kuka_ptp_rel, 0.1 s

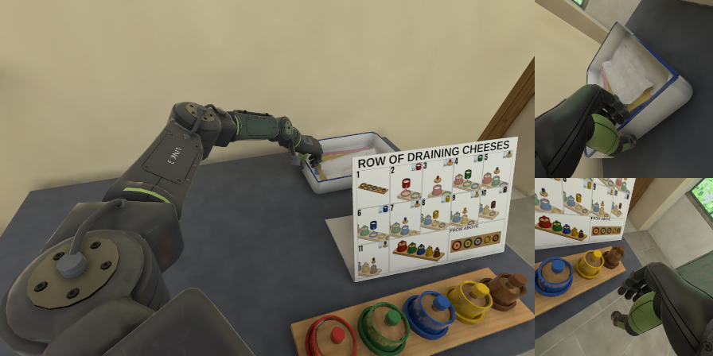R joints 92 56 -95 134 52 -80 83, 419 -168 159, 0 1 -100, 100 0 0, 28, tips 15 25 124, 21 68 125, 4 68 125, -12 69 122, -27 71 109. L joints 86 48 -117 51 136 -24 -59, 658 432 38, 22 17 -96, -84 52 -10, 25, tips 14 -23 125, 21 -63 125, 4 -63 125, -12 -64 122, -28 -65 109. Torso joints 405. Base. Head 45 42. Camera 81 61 581, 53 52 -67, 71 -71 0

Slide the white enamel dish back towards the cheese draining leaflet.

R: GRIP(28.6)
L: PTP_REL {A1 -0.96, A2 -1.95, A3 1.34, A4 -2.88, A5 -0.08, A6 -1.03, A7 -0.27}
L: GRIP(6.9)
L: SET_thumb({thumb_x 0.3, thumb_y -1.4, thumb_z -0.4})
